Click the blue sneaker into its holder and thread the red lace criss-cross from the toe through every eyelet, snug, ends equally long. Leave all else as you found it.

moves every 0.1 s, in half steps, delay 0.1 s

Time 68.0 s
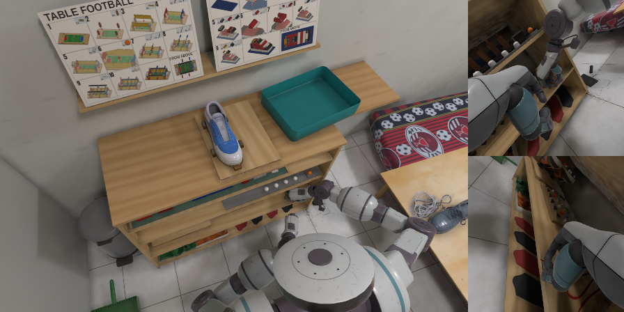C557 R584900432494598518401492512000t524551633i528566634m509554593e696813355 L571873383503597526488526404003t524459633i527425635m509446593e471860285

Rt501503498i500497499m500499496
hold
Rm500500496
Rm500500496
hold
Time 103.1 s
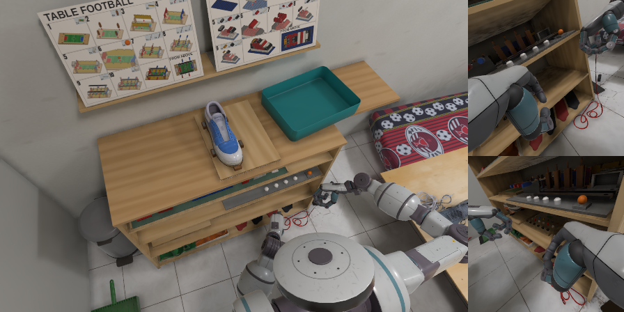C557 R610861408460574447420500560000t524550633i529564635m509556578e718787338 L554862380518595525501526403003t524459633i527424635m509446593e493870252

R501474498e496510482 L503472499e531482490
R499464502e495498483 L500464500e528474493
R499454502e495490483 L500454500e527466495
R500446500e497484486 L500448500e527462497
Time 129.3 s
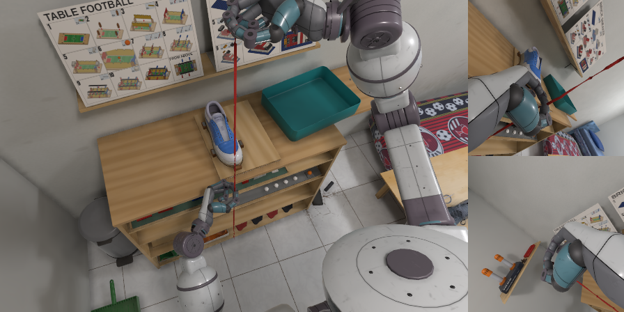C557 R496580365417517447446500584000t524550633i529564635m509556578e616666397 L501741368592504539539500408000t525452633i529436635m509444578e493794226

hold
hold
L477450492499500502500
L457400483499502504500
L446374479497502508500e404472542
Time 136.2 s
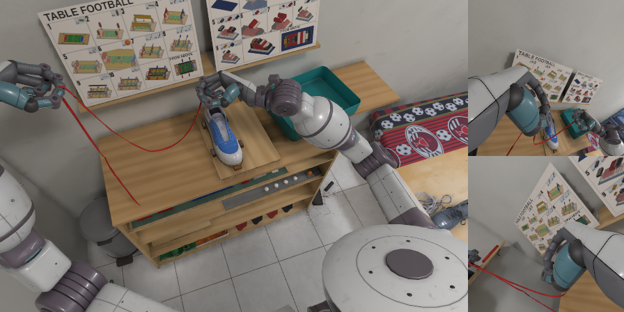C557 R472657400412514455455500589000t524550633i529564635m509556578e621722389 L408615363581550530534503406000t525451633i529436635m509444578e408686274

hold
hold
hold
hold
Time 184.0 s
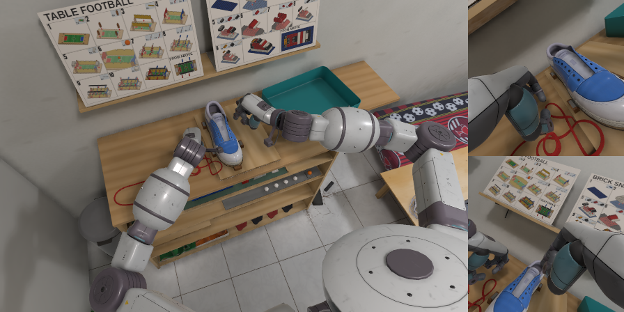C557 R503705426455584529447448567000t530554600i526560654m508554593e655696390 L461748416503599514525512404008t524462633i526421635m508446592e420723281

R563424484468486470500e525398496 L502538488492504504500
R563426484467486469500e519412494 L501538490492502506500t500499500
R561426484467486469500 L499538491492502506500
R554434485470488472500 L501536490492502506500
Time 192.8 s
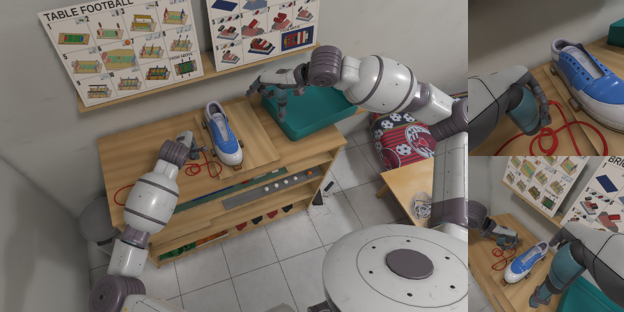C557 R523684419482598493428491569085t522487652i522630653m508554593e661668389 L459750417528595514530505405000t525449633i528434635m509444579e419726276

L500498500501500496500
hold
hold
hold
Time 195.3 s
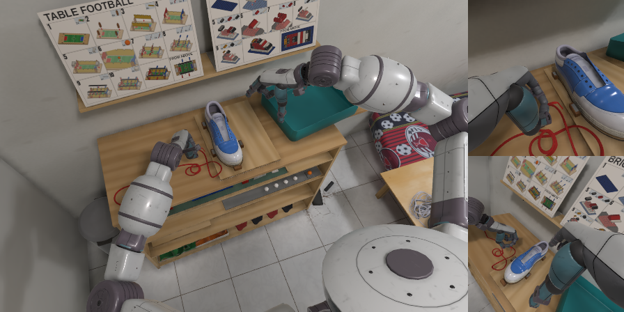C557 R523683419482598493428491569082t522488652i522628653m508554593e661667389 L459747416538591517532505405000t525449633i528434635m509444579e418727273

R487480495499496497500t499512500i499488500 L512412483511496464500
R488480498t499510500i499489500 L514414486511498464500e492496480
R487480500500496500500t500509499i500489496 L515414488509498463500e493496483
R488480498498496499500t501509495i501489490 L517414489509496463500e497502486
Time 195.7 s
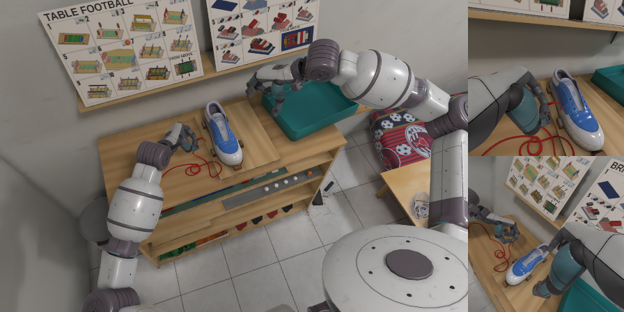C557 R520679418483598492426493567056t521505653i521609654m508554593e657665390 L462727413559577525536503407000t525449633i528434635m509444579e416726269

R488482498t501511488i502490486 L520418490510498461500e501508490
R488482498499498497500t502511484i503491485 L522424493510506461500
R488480498501496498500i502491490 L525428496510512459500
R487482500500496500500t501506491i502491495 L530434500509518457500
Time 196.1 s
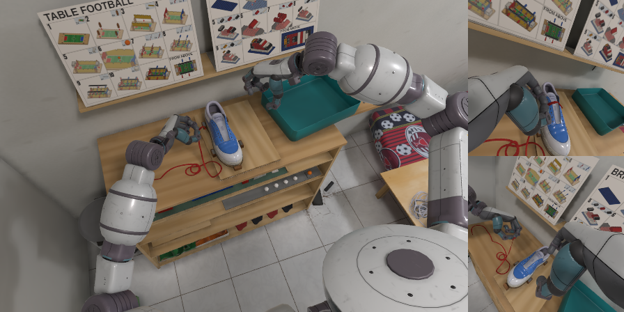C557 R518675418484598491425494565034t523520642i524594640m508554593e654663391 L467709411577557529536500407000t525449633i528434635m509444579e416727267

R487482500498496499500t500507495i501491499 L535436502509520457500
R488482498t500510497i501490500 L539438503509522457500
R488480498501498498500t500509499i500495500 L539440503509522457500
R488480498501496498500i501495500e485482501 L539440503507522456500
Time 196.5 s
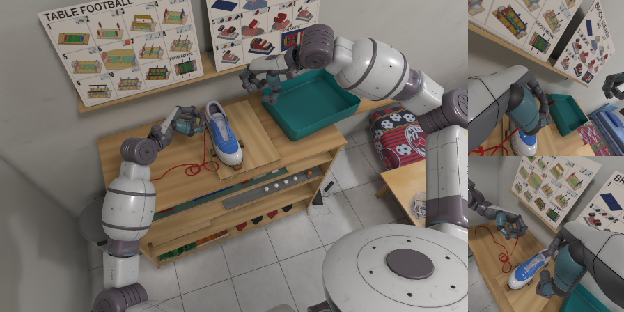C557 R515671418485598490423495563019t524528633i526582635m508554593e650661392 L475693411593529521522497403000t525449633i528434635m509444579e421733273

R488480498t501506500i501496500 L543440505507520456500
R488480498498498499500t500503500i500499500 L543440505509520457500
R488480498498496499500t500499499i500497499m500500499 L541444504508520460500
R488482498t500498500i500499500 L526464503505514474500
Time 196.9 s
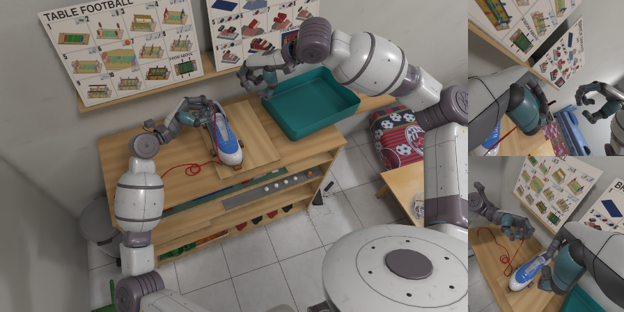C557 R513667417486598489421496562009t524537633i527577635m508554593e646658392 L483679411600498507507498400000t525449633i528434635m509444579e431742283

R488482498500496500500t500501500
R486480497501496498500t500504500
R486480497t500505500m500500501
R486480497498498499500t500502499i500497499m500501500
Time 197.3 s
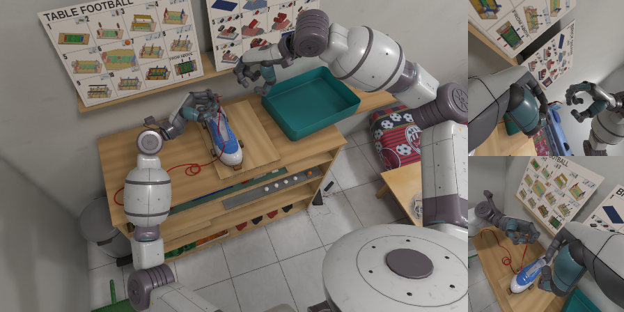C557 R510663417487599488419497559008t524537633i527577635m508554592e643656393 L486674411599487500500500400000t525449633i528434635m509444579e436745288

R490480499498496499500t501504498i501494498m500500497
R490480499t500501500i499500500m500501500
R488482498499498497500i500502501m500500501
R486482497499496497500
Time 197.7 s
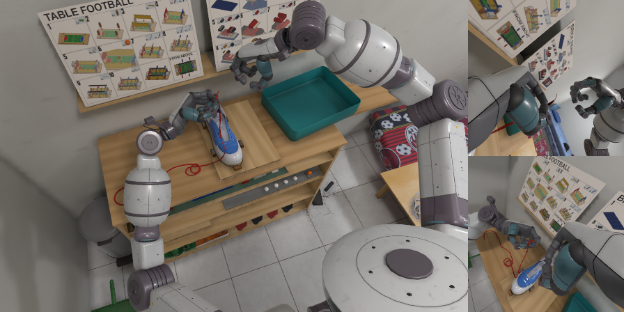C557 R508658416488598487418498558002t524541632i527573634m508554591e639654393 L486674411599487500500500400000t525449633i528434635m509444579e436745288

R486480497
R488482498500496500500e485486499
R488482498e488484498
R486486497498498499500
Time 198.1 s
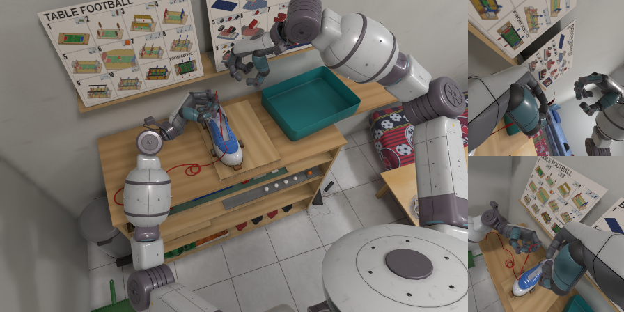C557 R505654416490599486417499555004t524540633i527576635m508554593e634651393 L486674411599487501501500400000t525449633i528434635m509444579e436745287

R482492496499496497500
R478498496503492497500
R475504493508486496500
R471512492510484497500
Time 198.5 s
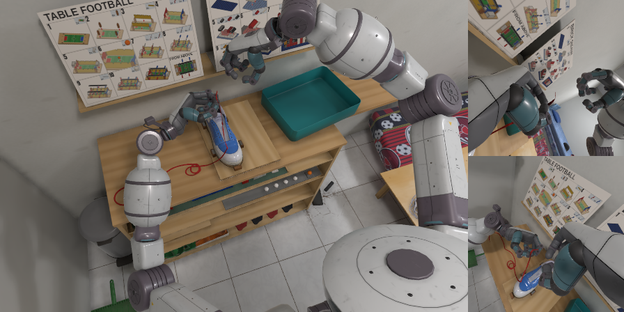C557 R502652415492599486415500553004t524540633i527576635m508554593e630649393 L486674411599487501501500400000t525449633i528434635m509444579e436745287

R469516491510484497500
R467518492508484496500
R467518490508484496500
R467520490510484497500
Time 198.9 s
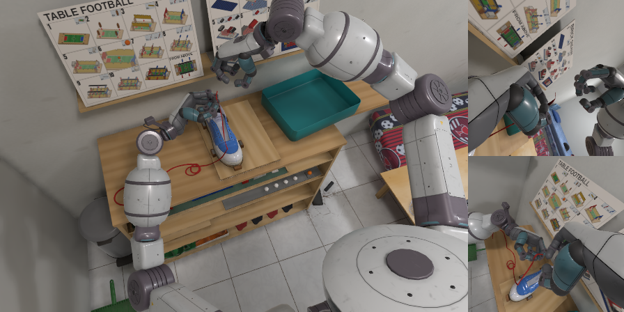C557 R496655414495600492409499542004t524540633i527576635m508554593e624650394 L486674411599487500501500400000t525449633i528434635m509444579e436745287

R469520491510484497500e477500500
R469518491508484496500
R471516492508486496500
R480512495505490498500
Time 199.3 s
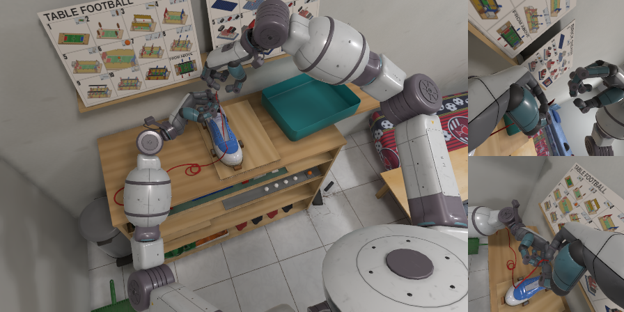C557 R489659412499600498405500531004t524540633i527576635m508554593e618650394 L486674411599487500500500400000t525449633i528434635m509444579e436745287

hold
hold
hold
hold
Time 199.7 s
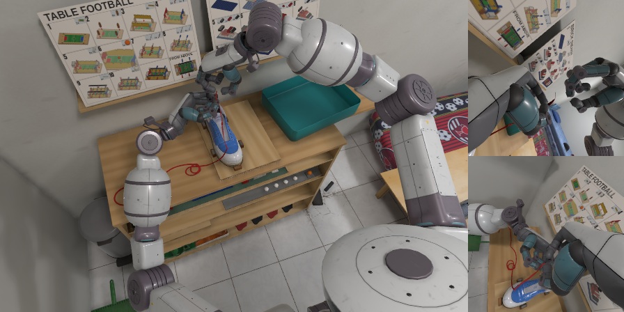C557 R487661411500600500404500527004t524540633i527576635m508554593e615651394 L486674411599487501501500400000t525449633i528434635m509444579e436745287

hold
hold
hold
hold
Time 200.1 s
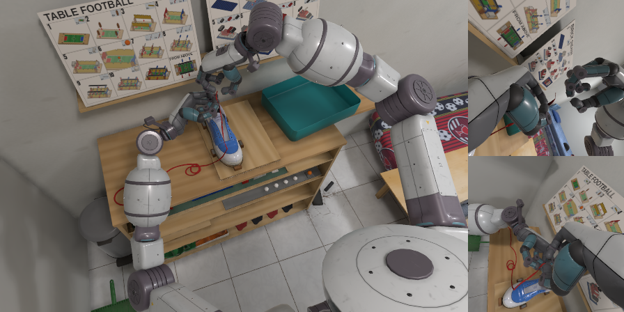C557 R487661411500600500404500527004t524540633i527576635m508554593e615651394 L486674411599487501501500400000t525449633i528434635m509444579e436745287

L504504501504484495500
L506508500505466491500e495530449
L507510498507458487500e491530435
R499498497502504501500 L505506498507458487500e488520438
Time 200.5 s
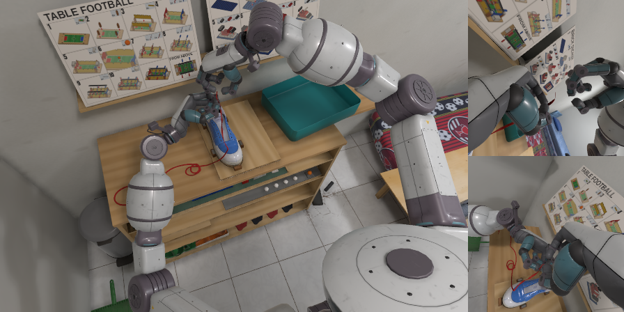C557 R487661412500600500404500527004t524540633i527576635m508554593e615651394 L487675412598484511512502401000t525449633i528434635m509444579e436748283

R500500500501518503500 L509508499506462489500
R503506503498534506500 L509508499506464489500e469488451
R503506503498538506500 L506506500505468491500e465478460
R502502501500532506500 L510504497505476493500e493502478
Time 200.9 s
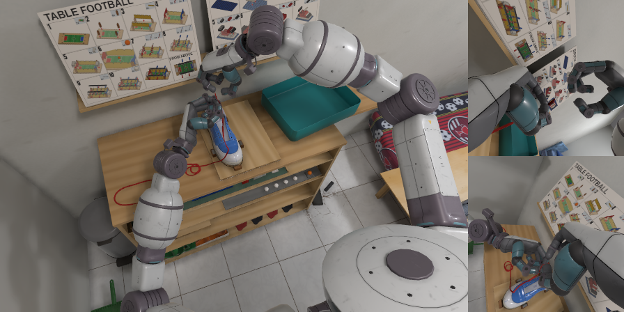C557 R487661412498600500408498539004t524540633i527576635m508554593e617650394 L488676413589475537539504408000t525449633i528434635m509444579e432749271

R500500500501526504500 L509502499505480493500e544550503
R501504503501526504500 L508504503505482493500e579584518
R503506503499530504500 L509506503505476493500e608600526
R503506503498538506500 L509506503505470491500e638608530
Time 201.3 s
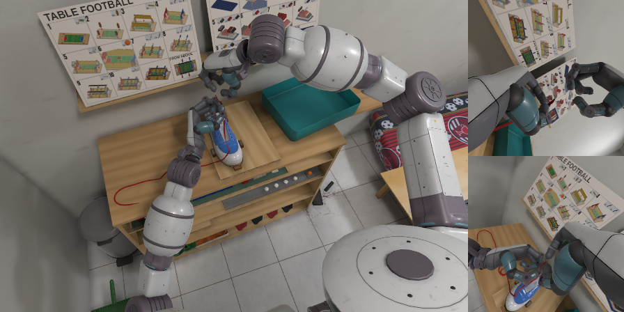C557 R487662412494600500418495558004t524540633i527576635m508554593e619648393 L489676413581470550553505416000t525449633i528434635m509444579e437756270

R504504501500546506500 L512506502506464489500e662608535
R503504499499550508500 L511508504506460489500e674596537
R502506501499552508500 L513508505507458487500e680580537
R503506503499552508500 L513506507507458487500e683562536
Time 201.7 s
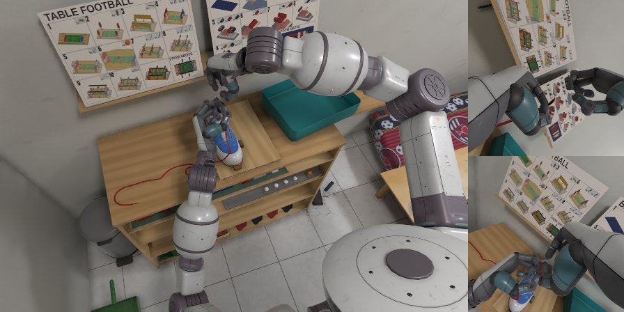C557 R487663412490599501441493580004t524540633i527576635m508554593e619644392 L490678414565463566572504431000t525449633i528434635m509444579e467777276

R503506503500552506500 L511506504506464489500e659542530
R502506501500554506500 L508504503505478493500e596522517
R500506500500554506500 L501502503501492496500e540508508
R498508499500552506500
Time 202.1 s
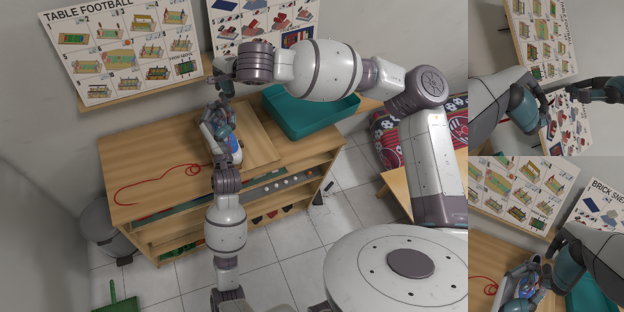C557 R488664413485599505476491597004t524540633i527576635m508554593e615640391 L491678415545456578587501450000t525449633i528434635m509444579e495786281

R497506501500544506500 L499502502
R500504500499526502500
R502502501
hold
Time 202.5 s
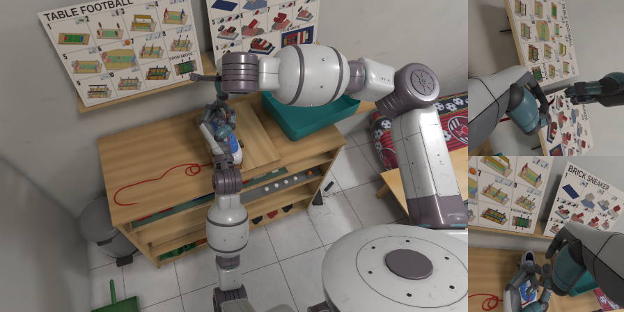C557 R488665413482598510506491599004t524540633i527576635m508554593e608638390 L491679415545456578587500450000t525449633i528434635m509444579e497786282

hold
hold
R498500499
R498500499 L498498499
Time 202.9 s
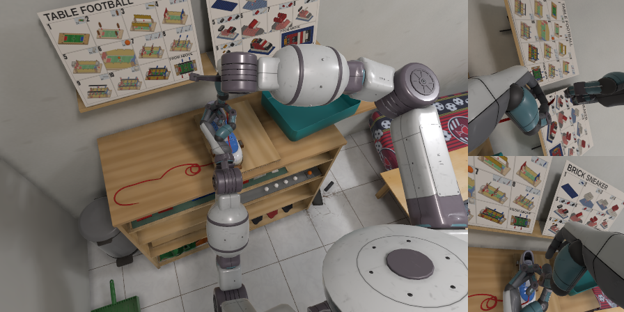C557 R488665413483598510506491599004t524540633i527576635m508554593e608638390 L491679415545456578587500450000t525449633i528434635m509444579e497786282

R499500497
hold
R498500499
hold
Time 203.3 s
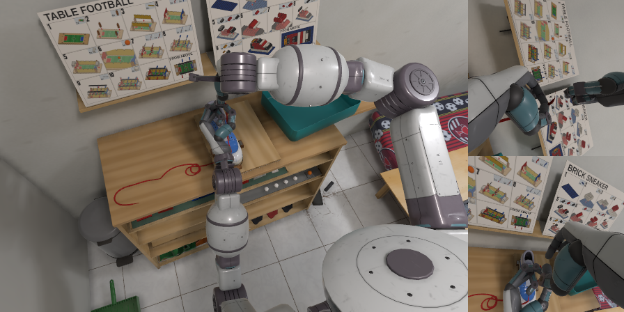C557 R488665413483598510506491599004t524540633i527576635m508554593e608638390 L491678415545456578587500450000t525449633i528434635m509444579e496786282

hold
hold
hold
hold
hold
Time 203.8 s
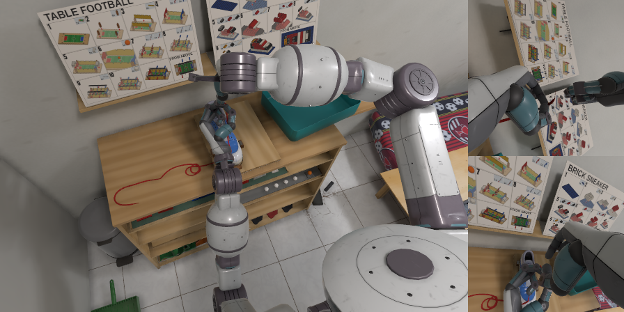C557 R487665413483598510506491599004t524540633i527576635m508554593e608638390 L491678415545456578587500450000t525449633i528434635m509444579e496786282

hold
hold
R500512500496514499500e480492495
R498524499495530496500e465490492
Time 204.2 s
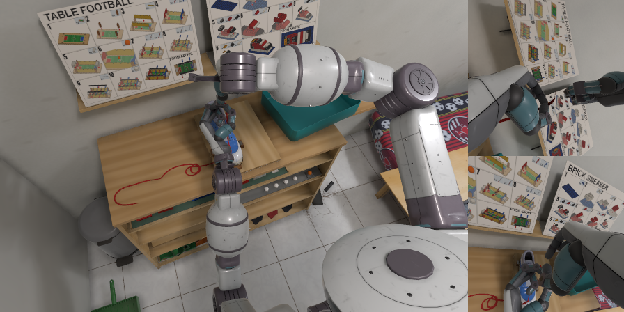C557 R487665413483598510506491599004t524540633i527576635m508554593e608638390 L491678415545456578587500450000t525449633i528434635m509444579e496786282

R494528498495532496500e460482488
R496526501495526496500e469472485
R499518502497514497500e483480489
R502516501e492496497
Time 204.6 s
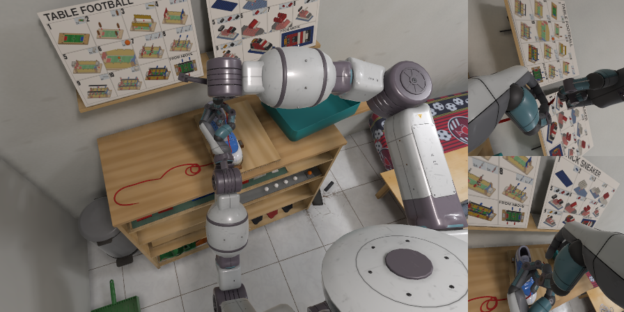C557 R487671413487599509526495597004t524540633i527576635m508554593e601634387 L490678415545456578587500450000t525449633i528434635m509444579e496786282

R502516501
R500516500
hold
hold
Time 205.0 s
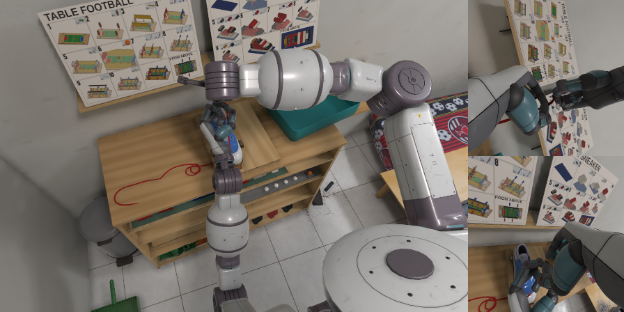C557 R487674413488599509527495596004t524540633i527576635m508554593e600635387 L491678415545456578587500450000t525449633i528434635m509444579e496786282

L500500500
Rt500504500i500497500
Rt500505500i500495500
Ri500495500
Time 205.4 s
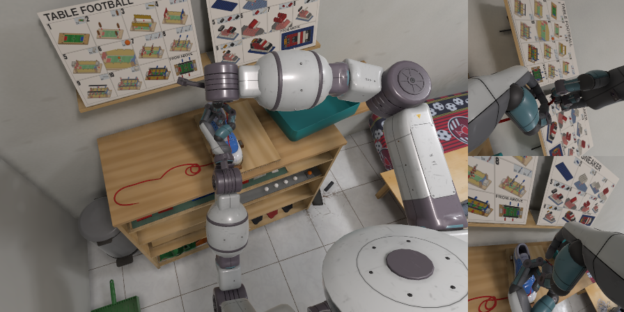C557 R487674413488599509527495596004t524541633i527575635m508554593e600635387 L491678415545456578587500450000t525449633i528434635m509444579e496786282

Rt500504500i501495500
Rt500503500i501495500
Rt500503500i501495500
Rt500503500i500495500
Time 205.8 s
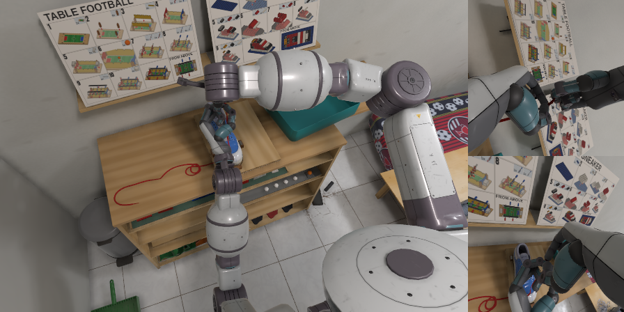C557 R487674413488599509527495596000t524546633i528569636m508554593e600635387 L491678415545456578587500450000t525449633i528434635m509444579e496786282

Rt500504500i500495499
Rt500505500i501495499
Ri501495498
Rt500502498i501497498
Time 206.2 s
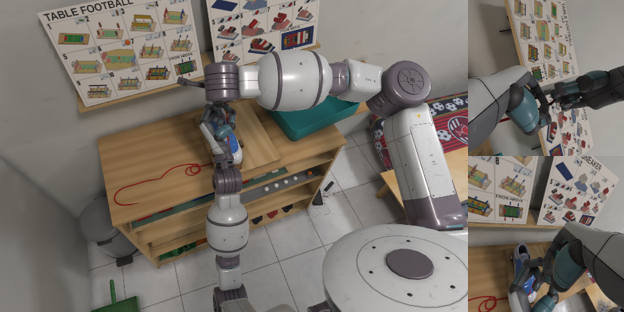C557 R487674413488599509527495596000t524549634i528566637m508554593e600635387 L491678415545456578587500450000t525449633i528434635m509444579e496786282

Rt500504497i501495497m500500498
Rt500507496i501493495m500499496
Ri501493496
Rm500500496
Rm500500496
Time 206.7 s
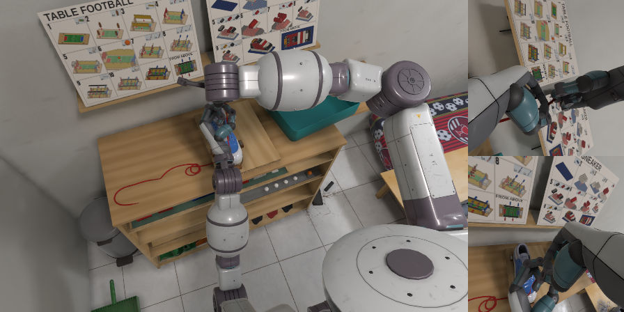C557 R487674413488599509527495596000t524549633i528565636m508554589e600635387 L491678415545456578587500450000t525449633i528434635m509444579e496786282

Rm500500496
Rm500500496
Rm500500496
Rm500500496
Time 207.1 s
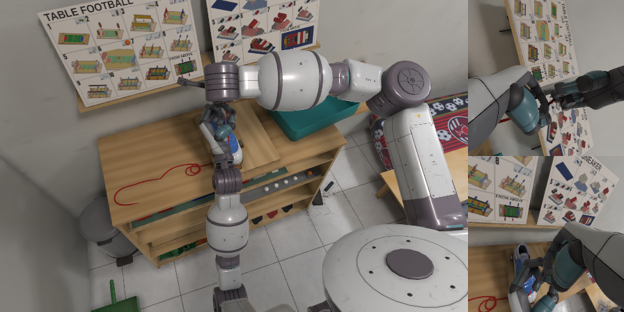C557 R487674413488599509527495596000t524549633i528565636m509554585e600635387 L491678415545456578587500450000t525449633i528434635m509444579e496786282

Rm500500496
R502500501m500501497
hold
Rm500502499
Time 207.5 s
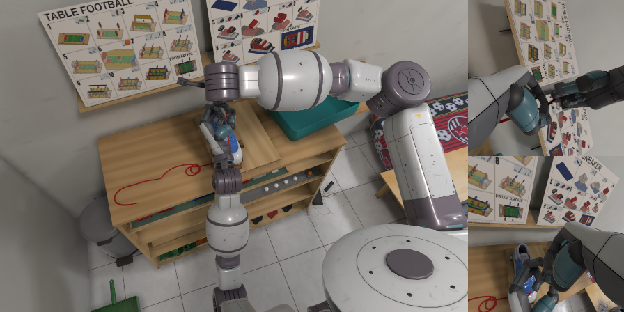C557 R487674413488599509527495596000t524549633i528565636m509554580e600635388 L491678415545456578587500450000t525449633i528434635m509444579e496786282

hold
hold
Rt501509496i502491495
Rt501509495
hold
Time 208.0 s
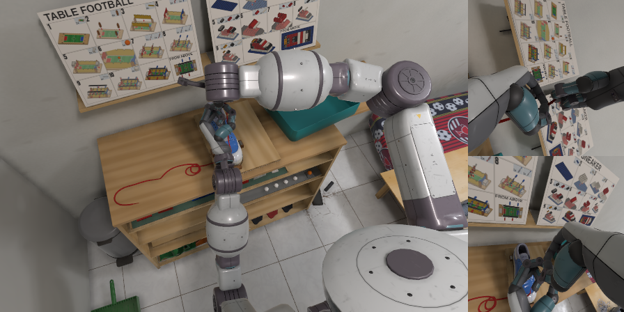C557 R487674413488599509527495596000t525550633i529564636m509556579e600635388 L491678415545456578587500450000t525449633i528434635m509444579e496786282

Rt501509495
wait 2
Lt500493496i501506496m500500501
Lt500501498i500499498m500501506
Lt500509500i499492500m500501511
Lt500511501i499489501m500499509
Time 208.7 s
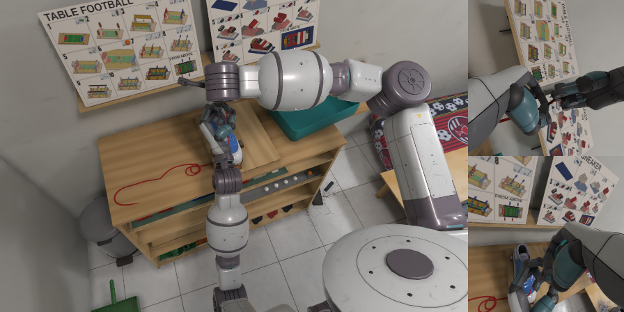C557 R487674413488599509527495596000t525550633i529564635m509556579e600635388 L491678415545456578587500450000t525450632i528433634m509445582e496786282

Lt500510501m500502506
Lm500501504
Lm500500503
hold
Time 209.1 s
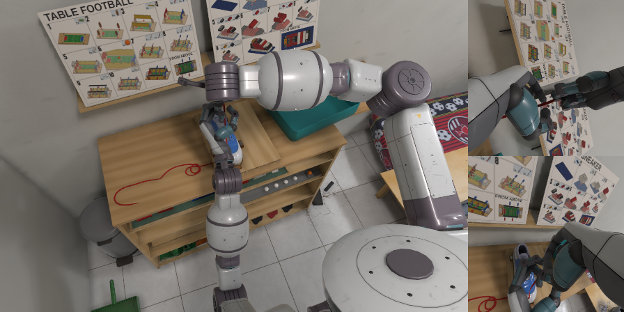C557 R487674413488599509527495596000t525550633i529564635m509556579e600635388 L491678415545456578587500450005t525461633i527423636m509447591e496786282

hold
hold
hold
hold
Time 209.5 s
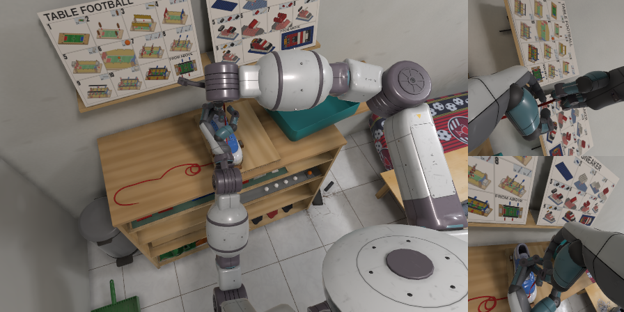C557 R487674413488599509527495596000t525550633i529564635m509556579e600635388 L491678415545456578587500450007t525461633i527422636m509445592e496786282

hold
hold
hold
hold
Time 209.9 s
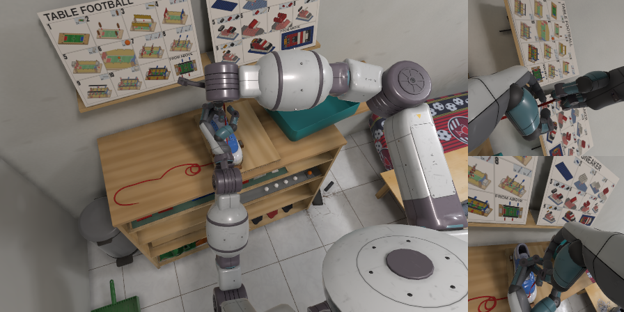C557 R487674413488599509527495596000t525550633i529564635m509556579e600635388 L491678415545456578587500450007t525461633i527422636m509445592e496786282

L494504492
L485514476
R500496500498492499500 L480518467501504498500
R498492499496476501500 L479516471504510495500
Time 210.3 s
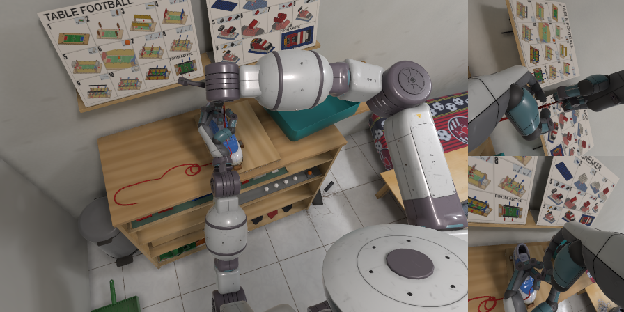C557 R487674413488599509527495596000t525550633i529564635m509556579e600635388 L489680412545456578587500450007t525461633i527422636m509445592e495787279

R497488501491464501500 L485510484508520488500
R499488502491460501500e540508508 L488504498514530484500
R499486502491460501500 L489498507515536482500
R497484501491460501500 L487496508516538480500
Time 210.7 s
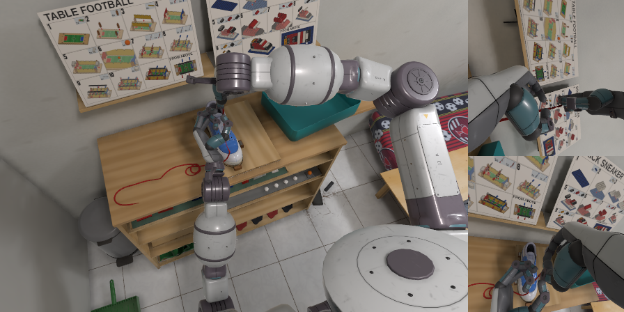C557 R487672413487599500502500600000t525550633i529564635m509556579e606636389 L486681409552446566577497437007t525461633i527422636m509445592e485787272

R497484501489460500500 L489496507516538480500
R497486501489460500500 L491498507516538480500
R497488501490460503500 L491496507516538480500
R497488501490460503500e519516507 L490496509516538480500
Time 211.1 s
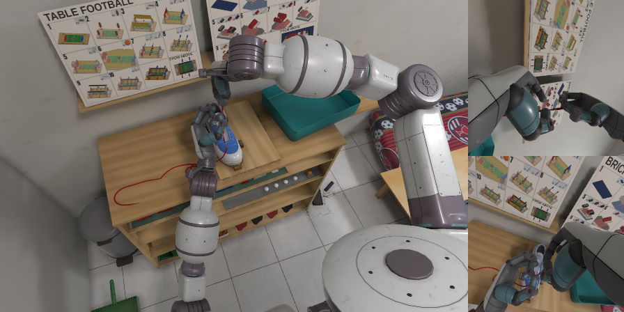C557 R486669412489599490473507596000t525550633i529564635m509556579e612640391 L485679409558432543556496417007t525461633i527422636m509445592e464778269

R497486501491460501500 L490496509516538480500e412430509
R496486501491460501500 L493496508516538480500e426434516
R497492501491468501500 L495498507512530485500e449448518
Le473472510
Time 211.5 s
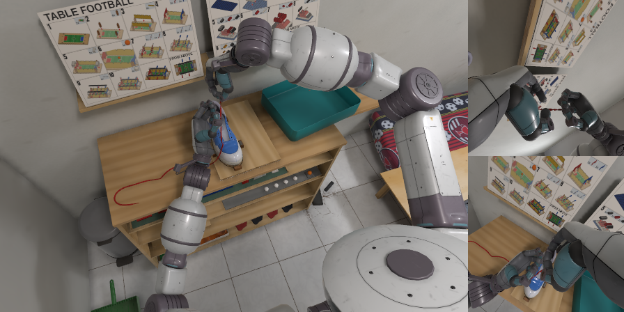C557 R486666412493598481447513584000t525550633i529564635m509556579e614643392 L483678410556419519531500405007t525461633i527422636m509445592e446764271

hold
hold
R499498497 L501498498500500500500
L500500500
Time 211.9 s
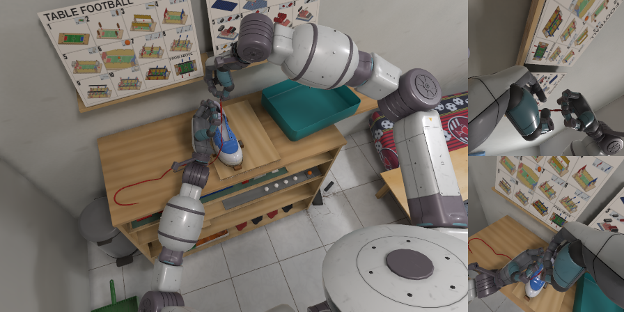C557 R486666412493598479444514582000t525550633i529564635m509556579e614645392 L483678410555418516528500404007t525461633i527422636m509445592e443761272

hold
hold
hold
hold
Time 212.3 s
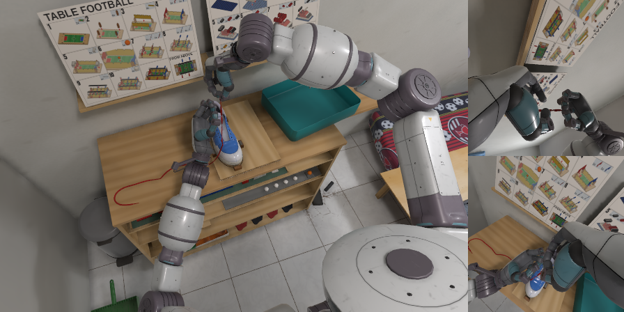C557 R486666412493598479444514582000t525550633i529564635m509556579e614645392 L483678410555418516528500404007t525461633i527422636m509445592e443761272

hold
hold
hold
R500502500
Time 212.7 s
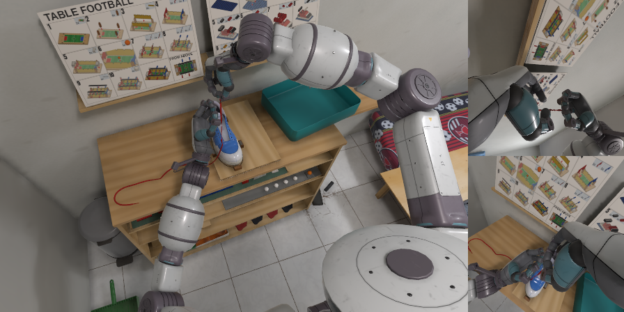C557 R486666412493598479444514582000t525550633i529564635m509556579e614645392 L483678410555418516528500404007t525461633i527422636m509445592e443761272

hold
hold
hold
hold
